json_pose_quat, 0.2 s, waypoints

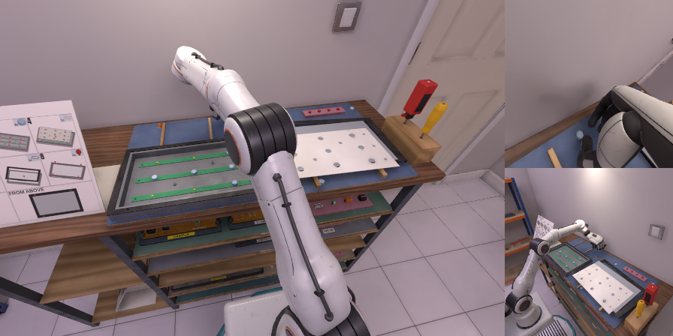R 811 85 35, 11 1 -99, 49 -87 4, 8, tips 24 46 155, 25 89 157, 9 62 105, -14 57 94, -30 55 84. Base. Head -11 46. Camera 21 141 538, 68 -14 -72, -20 -98 0
{"arm": {"position": [0.811, 0.085, 0.035], "rotation": [0.007, 0.966, 0.253, 0.056], "gripper": 0.008, "thumb": [0.024, 0.046, 0.155], "index": [0.025, 0.089, 0.157], "middle": [0.009, 0.062, 0.105], "ring": [-0.014, 0.057, 0.094], "little": [-0.030, 0.055, 0.084]}, "base": [0.000, 0.000, 0.000], "head": [-0.200, 0.801]}

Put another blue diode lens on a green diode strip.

{"arm": {"position": [0.814, 0.086, 0.028], "rotation": [0.007, 0.965, 0.254, 0.056], "thumb": [0.024, 0.045, 0.155], "index": [0.025, 0.088, 0.157], "little": [-0.030, 0.055, 0.085]}}
